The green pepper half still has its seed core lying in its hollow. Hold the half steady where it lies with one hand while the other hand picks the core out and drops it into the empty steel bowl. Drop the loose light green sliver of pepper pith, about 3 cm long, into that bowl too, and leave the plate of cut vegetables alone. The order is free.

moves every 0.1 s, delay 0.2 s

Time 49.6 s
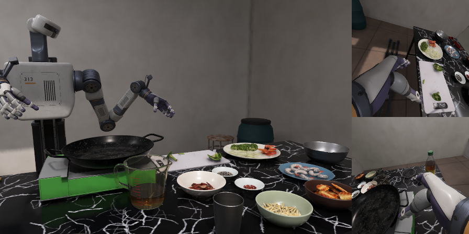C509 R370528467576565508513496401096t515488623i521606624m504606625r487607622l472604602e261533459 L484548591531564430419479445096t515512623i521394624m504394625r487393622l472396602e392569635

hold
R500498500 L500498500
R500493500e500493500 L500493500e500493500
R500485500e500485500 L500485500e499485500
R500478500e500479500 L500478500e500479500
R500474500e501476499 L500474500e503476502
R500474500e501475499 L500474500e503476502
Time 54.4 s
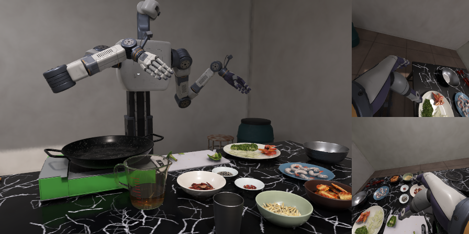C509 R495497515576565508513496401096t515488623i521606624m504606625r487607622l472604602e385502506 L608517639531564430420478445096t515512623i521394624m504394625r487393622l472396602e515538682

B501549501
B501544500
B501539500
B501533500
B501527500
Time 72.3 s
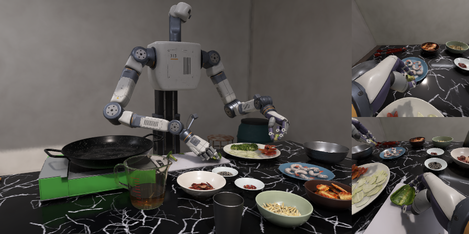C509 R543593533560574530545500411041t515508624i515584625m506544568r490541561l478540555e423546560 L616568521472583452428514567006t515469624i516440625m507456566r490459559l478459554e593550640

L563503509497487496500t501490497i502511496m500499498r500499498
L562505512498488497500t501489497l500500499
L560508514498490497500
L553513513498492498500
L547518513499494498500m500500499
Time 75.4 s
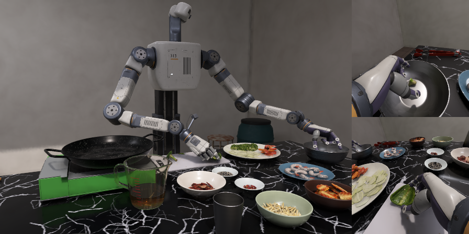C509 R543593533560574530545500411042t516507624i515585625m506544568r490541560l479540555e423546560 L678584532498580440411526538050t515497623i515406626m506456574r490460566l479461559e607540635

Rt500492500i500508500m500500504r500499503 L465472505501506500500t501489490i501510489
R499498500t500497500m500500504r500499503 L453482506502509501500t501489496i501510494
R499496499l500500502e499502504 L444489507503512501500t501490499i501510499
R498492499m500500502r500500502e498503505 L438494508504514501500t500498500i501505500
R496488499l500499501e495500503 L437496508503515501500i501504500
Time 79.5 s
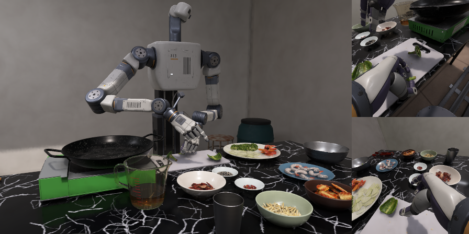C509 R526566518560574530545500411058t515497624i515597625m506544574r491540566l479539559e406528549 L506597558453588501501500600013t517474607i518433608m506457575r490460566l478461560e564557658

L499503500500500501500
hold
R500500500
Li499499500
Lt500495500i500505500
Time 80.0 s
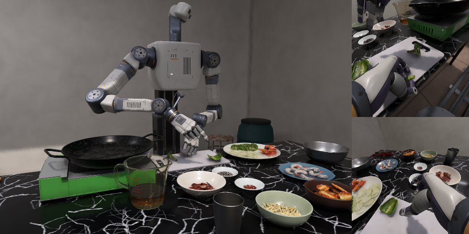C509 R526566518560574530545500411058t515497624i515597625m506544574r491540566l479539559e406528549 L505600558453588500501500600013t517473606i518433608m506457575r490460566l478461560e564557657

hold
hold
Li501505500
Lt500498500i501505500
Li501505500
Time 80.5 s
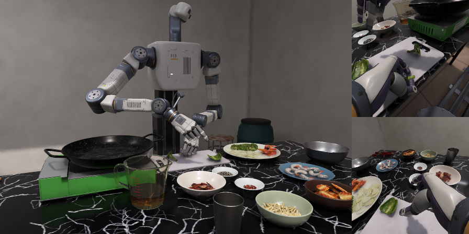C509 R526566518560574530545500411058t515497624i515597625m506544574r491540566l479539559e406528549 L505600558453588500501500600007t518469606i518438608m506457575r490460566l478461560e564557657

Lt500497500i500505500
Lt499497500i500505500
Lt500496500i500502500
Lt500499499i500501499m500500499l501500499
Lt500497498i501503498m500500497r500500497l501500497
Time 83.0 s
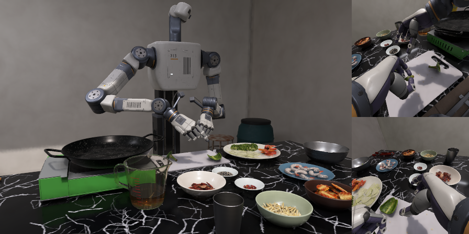C509 R526566518560574530545500411058t515497624i515597625m506544574r491540566l479539559e406528549 L527575549455589490485504599000t518466606i519445608m507456567r490458559l478460555e570557654

L559492480497487498500
L560493482497487498500
L560494484497486498500
L561495485497485498500
L561497486496485499500
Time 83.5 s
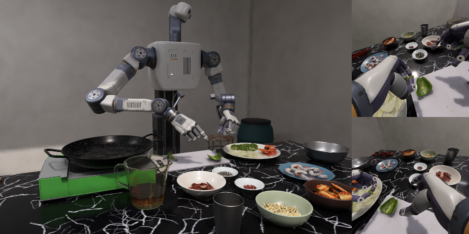C509 R526566518560574530545500411058t515497624i515597625m506544574r491540566l479539559e406529549 L558570537461589476463509592000t518466606i519445608m507456568r490459560l478460555e580555650

L561498487496485499500
L561498489497485498500
L561498491497485498500
L563499493496485498500i500501499
L563500494497485498500
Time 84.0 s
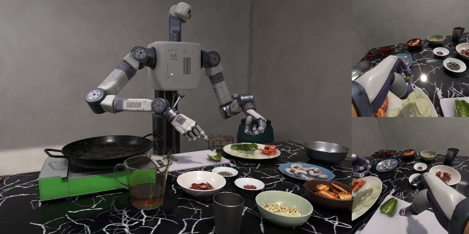C509 R526566518560574530545500411058t515497624i515597625m506544574r491540566l479539559e406529549 L591568529471588461440515578000t518466606i519445608m507456568r490459560l478460555e585553647

L562501495497486498500
L562502497497487498500
L562502498497488498500t500497498i500503499
L563502500498489498500t500496498m500500499r499499499l501499499e517491489
L561503501498490499500m500500498e519489489
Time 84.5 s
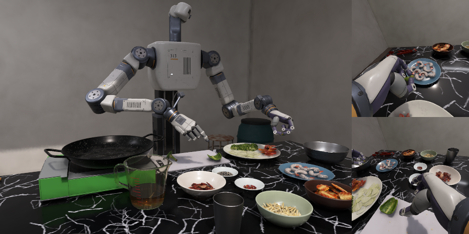C509 R526566518560574530545500411058t515497624i515597625m506544574r491540566l479539559e406529549 L625568525485585450422521559000t518466606i519445607m507456568r490459560l478460555e590551642

L561506502498491499500r500499498
L556510502498492499500i501504499l500500499
L548516502499493498500m500500499
L540522502499495499500t501495498m500500499r500500499l500500499
L532528503499496499500
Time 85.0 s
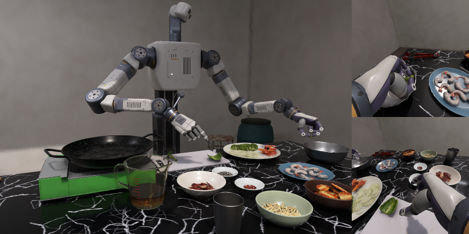C509 R526566518560574530545500411058t515497624i515597625m506544574r491540566l479539559e406528549 L658570525496584445414525544000t518466606i519445608m507456566r490458559l479459553e599546635

L526530503
L519530502
L514525501500499500500
L509519501t500496497i500503498
L505511501t500497498i500502499m500500501
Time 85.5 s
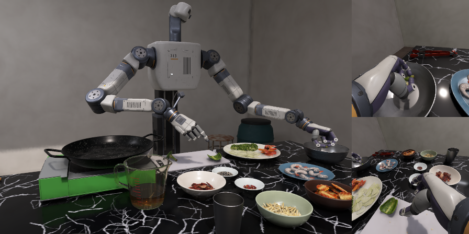C509 R526566518560574530545500411058t515497624i515597625m506544574r491540566l479539559e406528549 L675584526500583444411526539000t518466607i519446608m507456565r490458558l478459553e604541628

L502505501r500500501l500500501
Lm500500502r500500502
Ll501500502
hold
Li500501499l500500501
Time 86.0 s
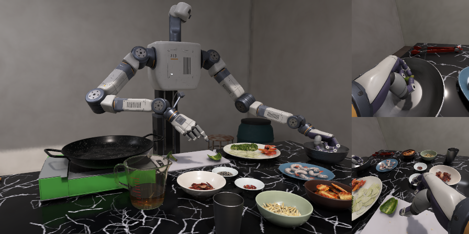C509 R526566518560574530545500411058t515497624i515597625m506544574r491540566l479539559e406528549 L678590527500583444411526538000t518466607i519445608m507456566r490458559l478459553e606539626

L500499500t500499500i500501500l500500499
Lt500501500i500499500r500500499
L500498500t500504500i500497500l500500499
L500497500t500505500i499495500
L500496500t499510500i498486499m500501503r500501503l500501502
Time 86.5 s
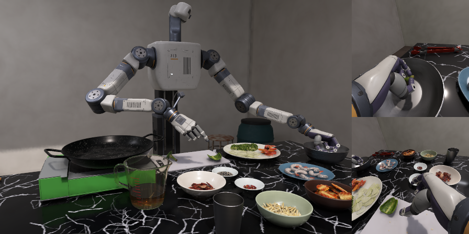C509 R526566518560574530545500411058t515497624i515597625m506544574r491540566l479539559e406528549 L678590527500583444411526538001t518466607i519445608m507456567r490458559l479459554e606540626

L500497500t499507501i498488500m500501505r500501505l501502503
L500497500t499504500m500500505
L500496500m500500504r500501503l501501503
L500493501r500500502l500500502
L500490503
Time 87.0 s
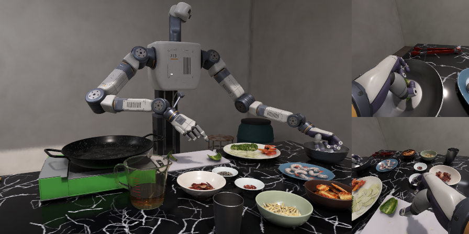C509 R526566518560574530545500411058t515497624i515597625m506544574r491540566l479539559e406528549 L678588527500583444411526538017t517476607i517431608m507456572r490459564l479461556e606540627

L500483506r500500501l500500501
L500475510l500500501
L499468514
L499464518
L499462520
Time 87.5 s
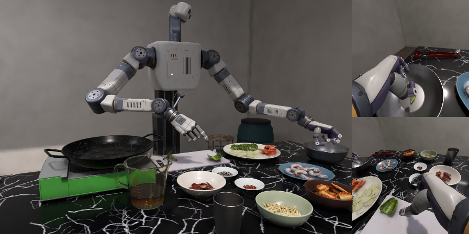C509 R526566518560574530545500411058t515497624i515597625m506544574r491540566l479539559e406528549 L678579530500583444411526538017t517476607i517431608m507457574r491460566l479461559e606540631

L500463521
L500470517
L500480511
L500491505
L500497501
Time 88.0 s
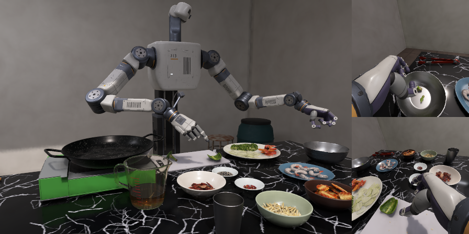C509 R526566518560574530545500411058t515497624i515597625m506544574r491540566l479539559e406528549 L677561540501583444411526538017t517476607i517431608m507457574r491460566l479461559e609539644

hold
hold
hold
hold
hold
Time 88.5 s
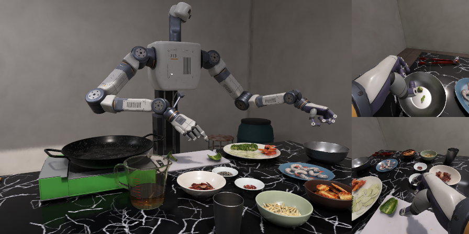C509 R526566518560574530545500411058t515497624i515597625m506544574r491540566l479539559e406528549 L677559541500583444411526538017t517476607i517431608m507457574r491460566l479461559e610538645

hold
hold
hold
hold
hold
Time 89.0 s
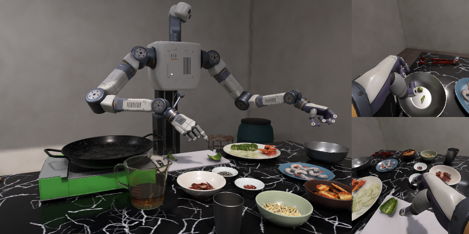C509 R526566518560574530545500411058t515497624i515597625m506544574r491540566l479539559e406528549 L677559540500583444411526538017t517476607i517431608m507457574r491460566l479461559e610538645

done
